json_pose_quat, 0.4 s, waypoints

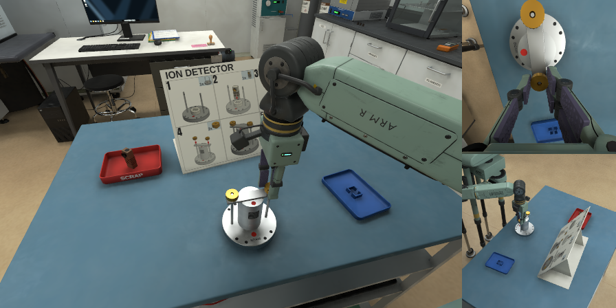R 544 -144 134, 0 0 -100, 100 -2 0, 23. Base. Head -9 40. Camera 240 -13 489, 76 -11 -64, -15 -99 0
{"arm": {"position": [0.544, -0.144, 0.134], "rotation": [0.001, 0.716, 0.698, 0.000], "gripper": 0.023}, "base": [0.000, 0.000, 0.000], "head": [-0.151, 0.699]}

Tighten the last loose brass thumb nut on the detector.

{"arm": {"position": [0.544, -0.143, 0.134], "rotation": [0.000, 0.939, 0.343, -0.001], "gripper": 0.016}, "head": [-0.149, 0.699]}
